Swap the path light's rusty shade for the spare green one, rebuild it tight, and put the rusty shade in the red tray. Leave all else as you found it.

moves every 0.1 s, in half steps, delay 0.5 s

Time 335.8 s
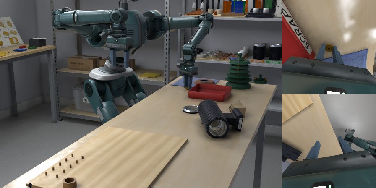C515 R476583665500600501419499559061e409534698 L567638780499600500445500584024e598549839

L500396500500474500500e491448523
L504398500502470500500
L512400501502466500500
L528406502500464500500
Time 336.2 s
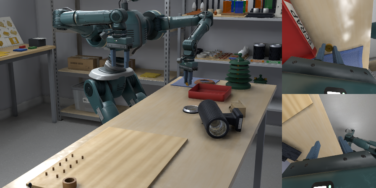C515 R476583665500600501419499559061e409534698 L567624780499600499440500580024e598544842

L546412503500460500500
L564428504500460500500
L584444505500460500500e492486530
L594466507502462500500
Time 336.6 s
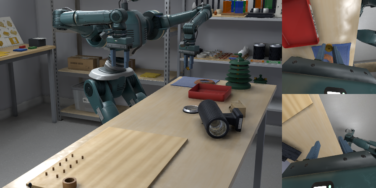C515 R476583665500600501419499559061e409534698 L568604780499600499425500566024e596533848

L602482508500466498500
L602494506500468498500
L602498506500470498500
L604500506500470498500
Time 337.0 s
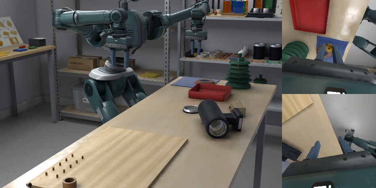C515 R476583665500600501419499559061e409534698 L582587781499600498408500540024e594529855

L606500506500470500500e503504486
L606500506500470500500e501498478
L604500506500470498500
L592516505500470498500
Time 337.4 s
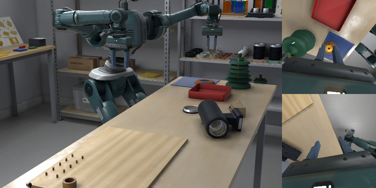C515 R476583665500600500419500559061e409534698 L604585783500600499401500516024e594531857

L570544502500470498500
L544546501500476498500
L520524499
hold
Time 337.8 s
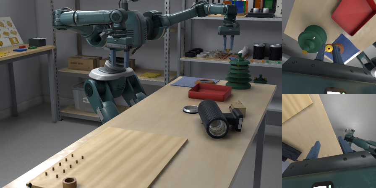C515 R476583665500600501419500559061e409534698 L627585785499600499400499492024e595532853

hold
L498500500
L498504500
L498512500
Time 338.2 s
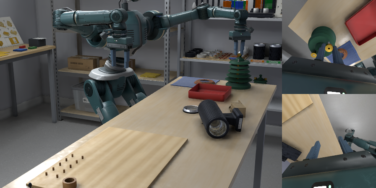C515 R476583665500600500419500559061e409534698 L638592786500600499403500475024e596535848

L498516500
L498516498
L500514498
L500512500
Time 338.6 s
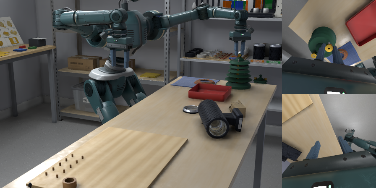C515 R476583665500600501419500559061e409534698 L638593786500600499403500475024e596535848

L500510500
L500506500
hold
hold
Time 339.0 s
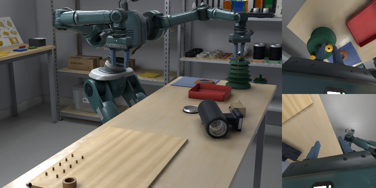C515 R476583665500600501419499559061e409534698 L638596786500600499403500475024e597537848

L500506500
L500512500498508500500
L500510500498548500500e500500502
L498504498500594498500
L498504498500614498500
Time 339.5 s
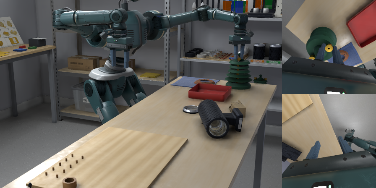C515 R476583665500600501419499559061e409534698 L638597786500600499403500475024e597537848

L498504498500618498500
L498504498500618498500e502508498
L498504498500618498500
L498504498500618500500e500504498
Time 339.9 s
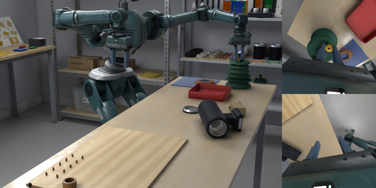C515 R476583665500600500419500559061e409534698 L638598786500600499401500512024e597538849

L498504498498620500500
L498504498498618500500
L502506498498620500500e500504500
L504508496496622500500
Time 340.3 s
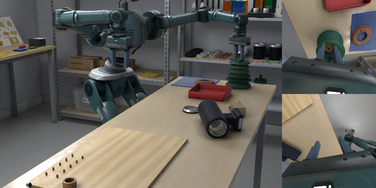C515 R476583665500600500419500559061e409534698 L638598786500600500447500585024e598540849

L504508496498620498500
L502508496498618500500e500504500
L502508494496622500500e500502504
L500508494496622500500e502508504
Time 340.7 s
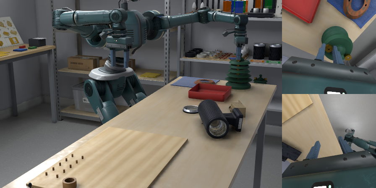C515 R476583665500600500419500559061e409534698 L637598786499600501544499590024e598541848

L500508492498622500500e502510500
L498508492498620500500e502506500
L498508492498620500500e502506500
L496508492498618500500e502506500
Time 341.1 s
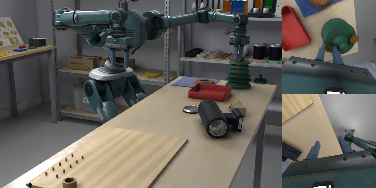C515 R476582665500600500419500559061e409534698 L638598787500600502597499522024e598541848

L496508494498620500500e502506502
L494508494498620500500e502508504
L494508494500620500500e502510500
L494508496500620500500e500504504
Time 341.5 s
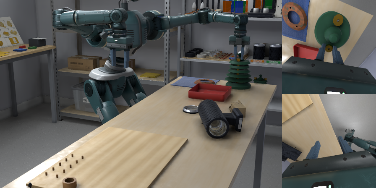C515 R476582665500600500419500559061e409534698 L638598787501600502578500438024e598542848

L496510496498620502500
L496510496500620502500
L496510498500612500500
L496510498500570502500
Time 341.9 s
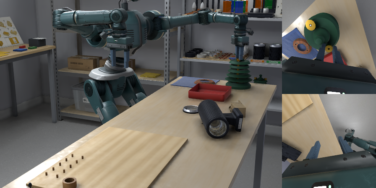C515 R476583665500600501419500559061e409534698 L638598786502600501500501400024e598543849

L496510500500524502500
hold
hold
L496508500500450502510e500494498
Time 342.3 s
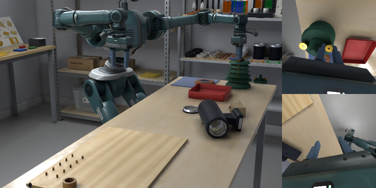C515 R476583665500600500419500559061e409534698 L638598786502600499430501428024e598545850

L496506500500400504506e500492496
L498504500500384504500
L498502502500384502500
L498502502502382502500e498492496
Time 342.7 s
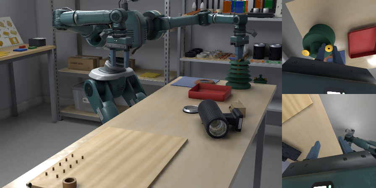C515 R476583665500600500419500559061e409534698 L638598786502600499423501436024e598545850

L496502502500380504500
L498502502500382504500
L500500502500382502500
L500500500500382502500e500492494
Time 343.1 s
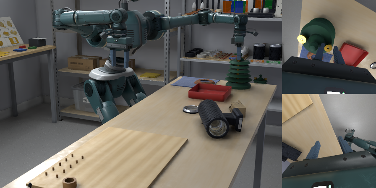C515 R476583665500600500419500559061e409534698 L638598786502600500505500400030e598544849

L500500500500384502500
L500498500500382502500
L500500500502382502500e498496498
L500500500502384502500
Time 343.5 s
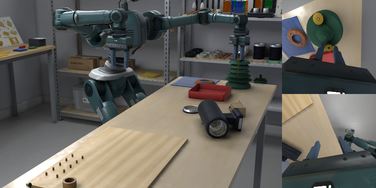C515 R476583665500600501419499559061e409534698 L638598786501600501582500442030e598543849

L500500500500382500500e498490502
L500500500500382500500
L498498500500382502500
L498500500500384502500
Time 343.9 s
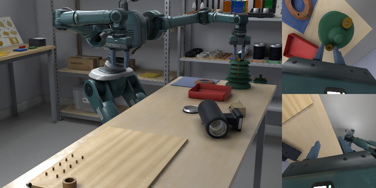C515 R476582665500600500419500559061e409534698 L638598786499600501596500528030e598542848

L500500500500382502500e498492502
L502500500500384502500
L500500500500384500500
L500500500500382500500
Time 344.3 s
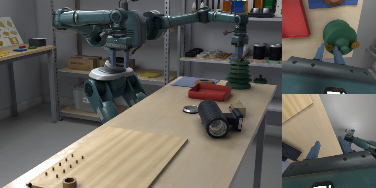C515 R476583665500600501419499559061e409534698 L637598786499600500538500593030e598541848

L500500500500380502500e498490502
L500502500500382502500
L500502500500384500500
L502502500500382500500e498492500
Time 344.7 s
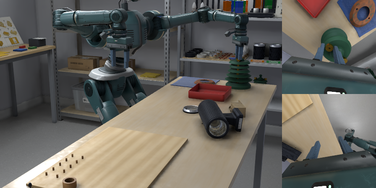C515 R476583665500600501419499559061e409534698 L637598786499600499452500588030e597540848

L502502500500392502500
L500502500500432502500
hold
L500500500
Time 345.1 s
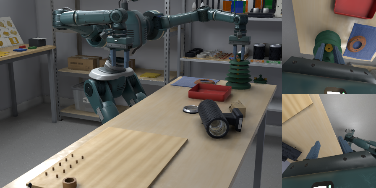C515 R476583665500600500419500559061e409534698 L637598786500600499404500527030e597539849

hold
L500500500500508498484
L500500500500550498500
L498500500500594500500e500502500
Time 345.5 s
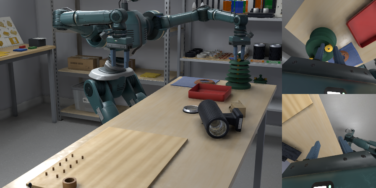C515 R476583665500600501419499559061e409534698 L638598786500600499403500475030e597538849

L498500500500614500500
L498500500500618500500
L500500500500618498500e502506498
L500500500500616498500
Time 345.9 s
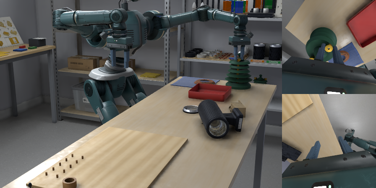C515 R476583665500600501419499559061e409534698 L638599786500600499400500502024e597538849

L500500498500618498500
L500500498498618498500e500500500
L500500498498618498500
L502502498498618500500
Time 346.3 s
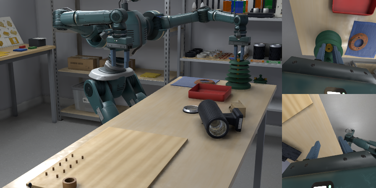C515 R476583665500600501419499559061e409534698 L638599786499600499430500571024e597539849

L502502498498622500500
L502502496498618498500e500500500
L502502496498618500500
L502504494496620500500
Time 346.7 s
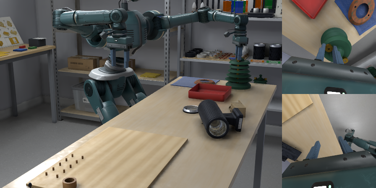C515 R476583665500600500419500559061e409534698 L637598786499600501523499597024e598540848

L500504494496618500500
L500504494496618500500e502504502
L498504494498618500500
L498504494498618500500
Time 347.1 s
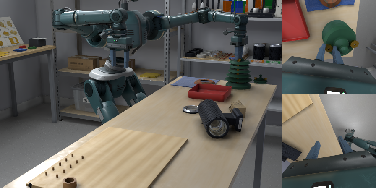C515 R476583665500600500419500559061e409534698 L637598787499600503591499542024e598541848

L496504494498618500500e500502504
L496504494498618500500
L496504494498620500500
L494504494498618500500e502504500
